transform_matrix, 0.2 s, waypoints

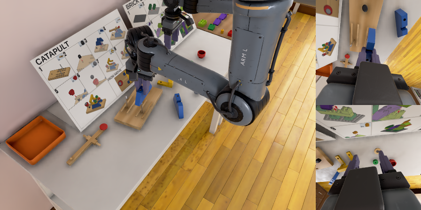R 400 -203 108, 0 0 -100, 0 -100 0, 60. L 335 145 134, 0 0 -100, -99 -11 0, 17. Base. Camera -43 705 782, 33 -59 -73, -87 -50 1
right matrix: 1.000 0.000 0.000 0.400 0.000 -1.000 -0.001 -0.203 0.000 0.001 -1.000 0.108; gripper: 0.060
left matrix: 0.109 -0.994 0.002 0.335 -0.994 -0.109 0.003 0.145 -0.003 -0.003 -1.000 0.134; gripper: 0.017
base: 0.000 0.000 0.000

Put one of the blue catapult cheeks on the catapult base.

right matrix: 1.000 0.000 0.000 0.401 0.000 -1.000 -0.001 -0.203 0.000 0.001 -1.000 0.108
left matrix: 0.123 -0.992 0.002 0.334 -0.992 -0.123 0.000 0.145 0.000 -0.002 -1.000 0.108; gripper: 0.000
